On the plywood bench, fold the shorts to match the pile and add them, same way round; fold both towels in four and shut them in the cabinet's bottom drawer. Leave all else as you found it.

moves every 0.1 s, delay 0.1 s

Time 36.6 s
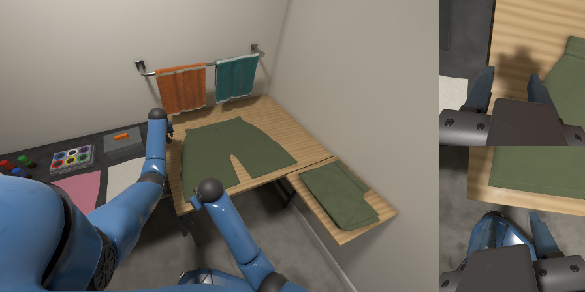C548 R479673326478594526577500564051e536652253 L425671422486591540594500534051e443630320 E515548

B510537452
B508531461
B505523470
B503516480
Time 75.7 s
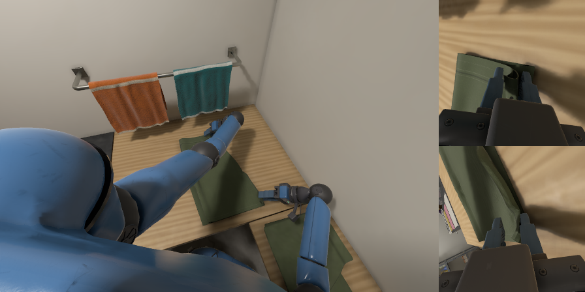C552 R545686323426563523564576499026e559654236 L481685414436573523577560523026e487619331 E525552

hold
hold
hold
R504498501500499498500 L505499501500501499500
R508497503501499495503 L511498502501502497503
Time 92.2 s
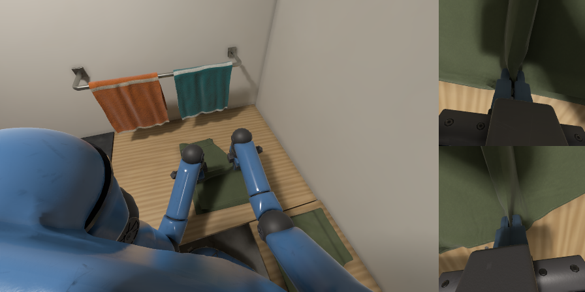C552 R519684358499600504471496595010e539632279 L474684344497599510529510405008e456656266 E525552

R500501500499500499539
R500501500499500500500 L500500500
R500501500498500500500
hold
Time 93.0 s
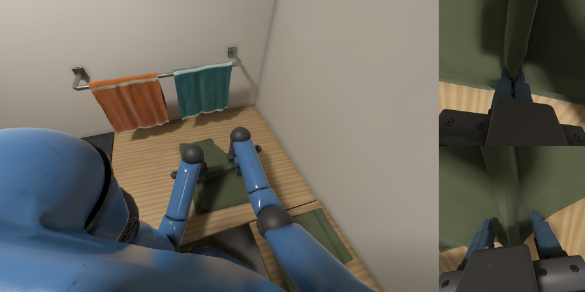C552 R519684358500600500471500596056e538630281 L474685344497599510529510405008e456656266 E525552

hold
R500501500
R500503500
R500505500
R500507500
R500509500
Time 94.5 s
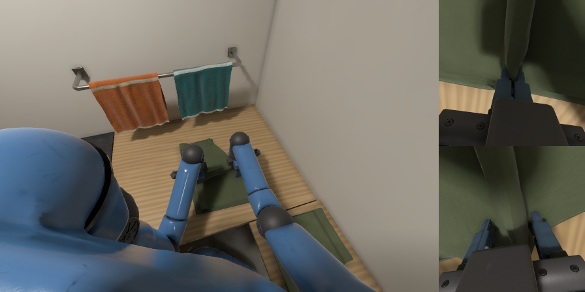C552 R519691359500600500471500596056e538630281 L474685344497599510529511405008e456656267 E525552

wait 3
R500501500500500500490
R500502500500500500490
R500502500500500500490
hold
hold
R501501499500500500503
R501501499500500500494
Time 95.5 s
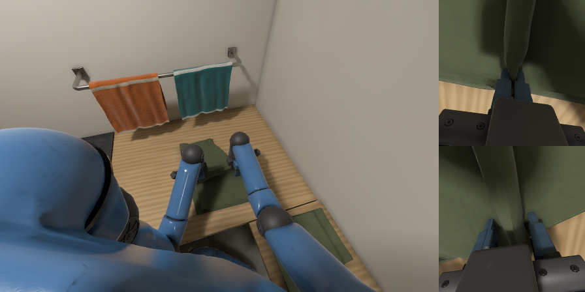C552 R519691359500600500470500596049e538630281 L474685344497599510529510405008e456656267 E525552

R500502499500500500490
R500502499499500500490
hold
hold
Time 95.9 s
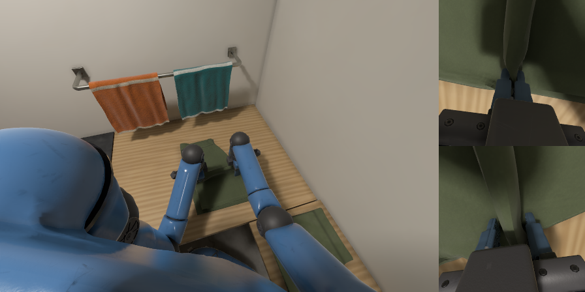C552 R519691359500600500470500596040e538630281 L474685344497599510529511405008e456656267 E525552

R501501500500500500495
hold
R500502499500500500494
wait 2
R501502500500500500492
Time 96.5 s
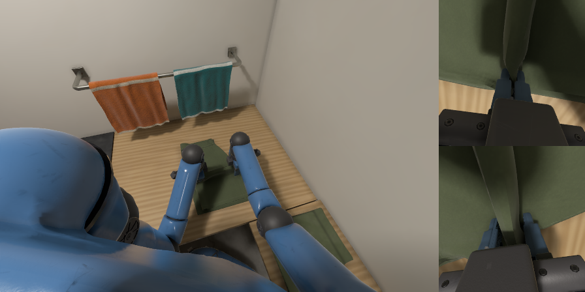C552 R519691358500600500470500595034e538630281 L474685344497599510529511405008e456656267 E525552

hold
hold
hold
R501502499500501500493
hold
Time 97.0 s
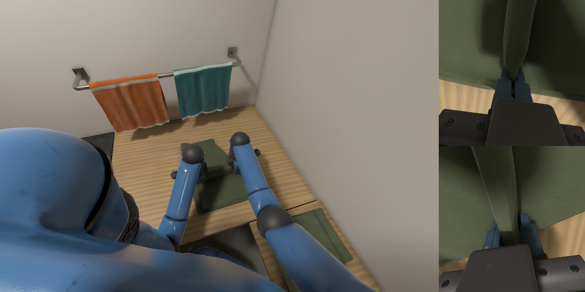C552 R519691359500600500470500595026e538630281 L474685344497599510529511405008e456656267 E525552

hold
R500502500499500500492
hold
R501503500500500499493
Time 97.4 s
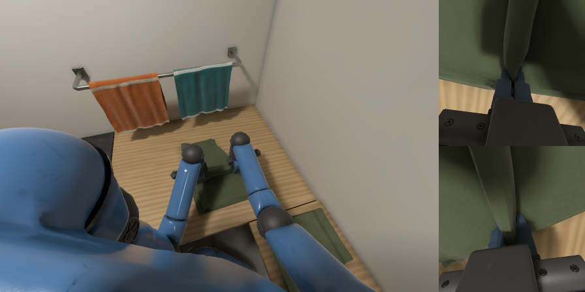C552 R519691359500600500471500596015e538630281 L474685344497599510529511405008e456656267 E525552

R501503500500500499493
R500503500500500500494
R500503500500500500494
R501503500500500500494
hold
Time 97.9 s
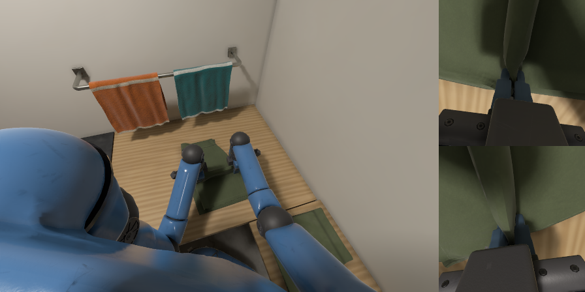C552 R519691359500600500471500596012e538630281 L474685344497599510529511405008e456656267 E525552

hold
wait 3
R500501499500500500500 L500499501500500501500
R500499499501500500500 L500497501501500501500
R500497500503500501500 L501494500502500501500
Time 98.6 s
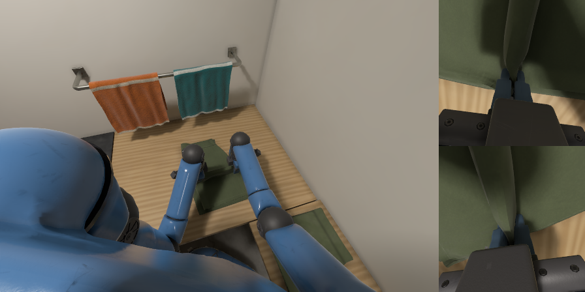C552 R519691358500600501471499596011e538631281 L474684344497599510529511405008e456656267 E525552

R500494500504500501500 L500492500503500501500
R501490500505500501500 L500491500503500501500
R500489500506500502500 L500490499504500501500
R500489500506500502500 L500489499504500501500
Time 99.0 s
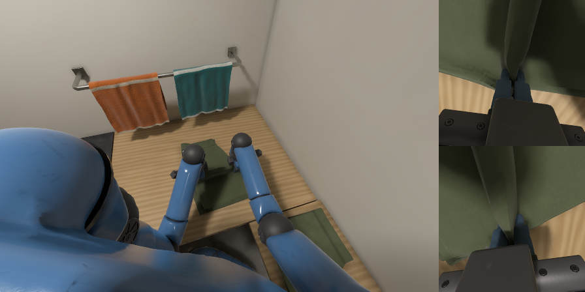C552 R519688358498600508471492595011e539634277 L474681344495599515529516406008e456656266 E525552

R500488500505500502500 L500489500504500501500
R500488500505500502500 L500489500504500501500
R501489500506500502500 L500489500504500501500
R501489500506500501500 L500489500504500501500
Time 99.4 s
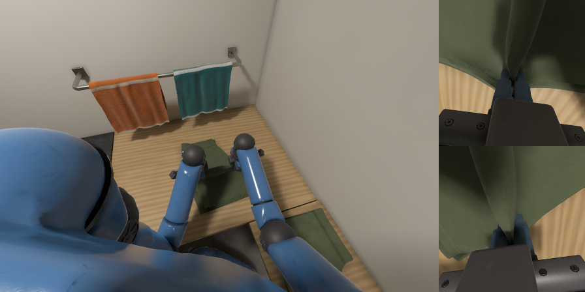C552 R519683358495599516471483594011e540637273 L474676344494598521529522407008e455656264 E525552

R500488500505500501500 L500489500504500501500
R499488499505500502500 L500489500504500502500
R500488499506500502500 L500490500503500502500
R501490500506500502500 L500490499503500501500
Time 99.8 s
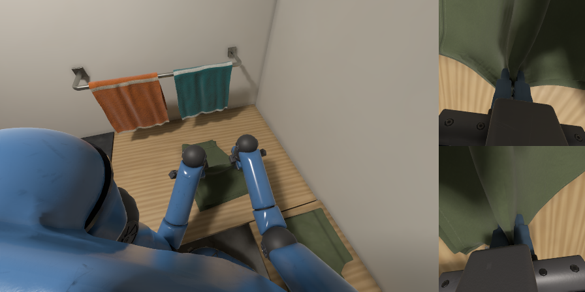C552 R519678358493597524471475592011e541640269 L474671344492596527528528408008e455656264 E525552

R500491500505500502500 L500491499503500501500
R500493500503500501500 L500493500503500501500
R500495500502500500500 L500495500
R500497500
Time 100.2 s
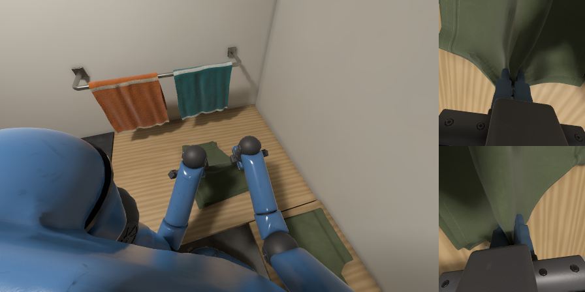C552 R519674358491595530472468591011e542642266 L474668344490595531528532409008e455656264 E525552

hold
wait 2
R500499500 L500499500
R500495500e500496499 L500496500e500496499
R500489500e500490499 L500490500e500490499
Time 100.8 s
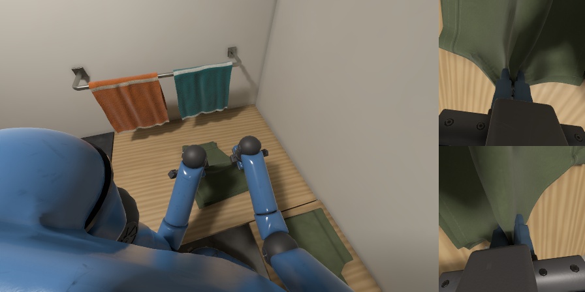C552 R519674358491595531472468591011e542642266 L474667344490595531528532409008e455656264 E525552

R500483500e500484499 L500483500e500483499
R500478500e500480500 L500478499e500480500
R500474500e500479501 L500474499e501479502
R500475499e500480500 L500474500e501480502
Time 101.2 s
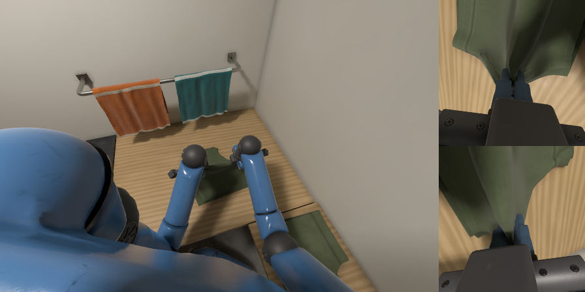C552 R519673358491595531472468590011e542643266 L474667344490595531528532409008e455657264 E525552

R500478499e500480499 L500478500e500480500
R500480500e500480499 L500480500e499480499
R500479500e500480500 L500479499e500480500
R500478499e500480499 L500478499e500480500
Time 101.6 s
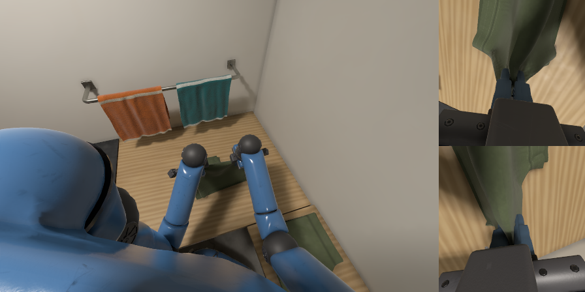C552 R519672358491595531472468590011e542643266 L474666344491595531528532409008e455657265 E525552

R500479499e500480499 L500479500e500479499
R500480500e500480499 L500479500e500479499
R500479500e500480499 L499479500e500480499
R500479500e500480499 L499479499e500480499
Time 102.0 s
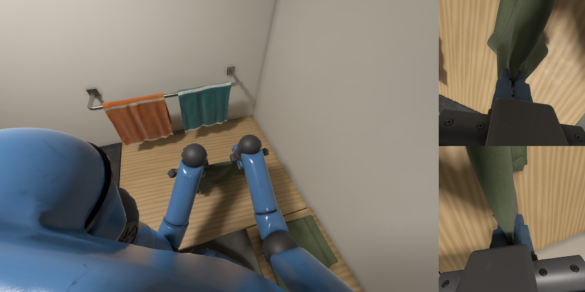C552 R519672358491595531472468590011e542643266 L474666344491595531528532409008e455657265 E525552

R500480500e500481499 L500480499e500480499
R500481500e500481499 L500481500e499480498
R500485499e501481497 L500486500e498480496
R500492499e501489497 L500492499e498487496
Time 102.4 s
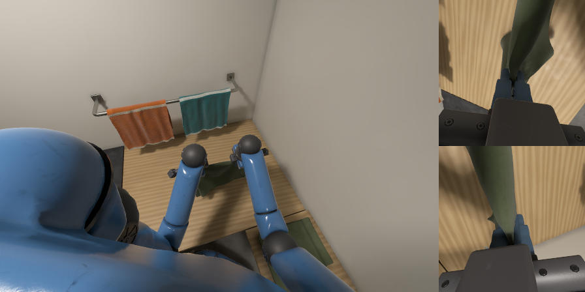C552 R519673358491595531472468590011e542643266 L474666344491595531528532409008e455657265 E525552

hold
L500499500
hold
hold
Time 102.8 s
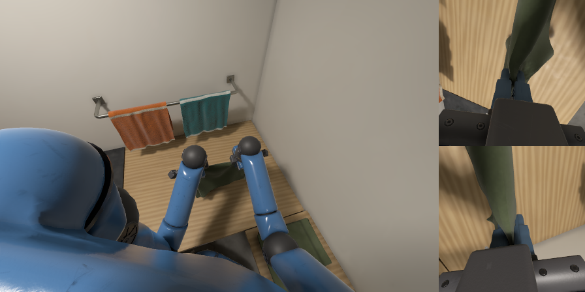C552 R519674358491595531472468591011e542642266 L474668344491595531528532409008e455656264 E525552

hold
hold
hold
hold
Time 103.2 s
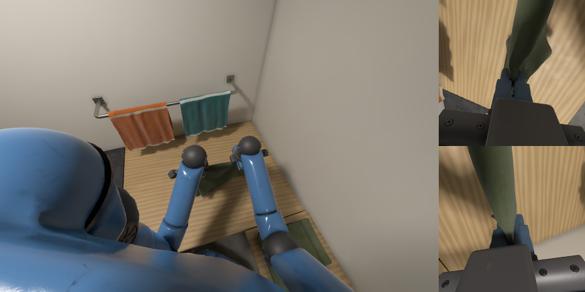C552 R519674358491595531472468591011e542642266 L474668344490595531528532409008e455656264 E525552

hold
hold
hold
R503497498501502501500 L502497500501502500500
